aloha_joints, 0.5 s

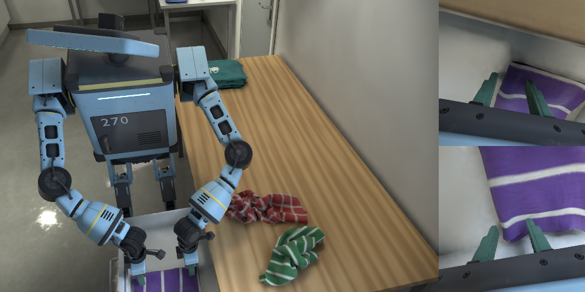R joints 77 4 -109 58 74 -59 -27, 460 -27 687, 0 0 -100, 100 2 0, 48. L joints 74 24 -101 74 -113 61 -30, 460 152 694, 0 0 -100, 100 2 0, 48. Torso joints 486. Base. Camera 1215 106 1893, -75 15 -64, 20 98 0
[1.291, 0.421, -1.757, 1.283, -1.980, 1.065, -0.529, 0.44, 1.338, 0.068, -1.901, 1.017, 1.289, -1.027, -0.475, 0.44, 0.486, 0.000, 0.000, 0.000]

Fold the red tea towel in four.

[1.424, 0.514, -1.754, 1.517, -1.926, 1.189, -0.450, 0.44, 1.486, 0.162, -1.881, 1.291, 1.317, -1.139, -0.350, 0.44, 0.486, 0.000, 0.000, 0.000]
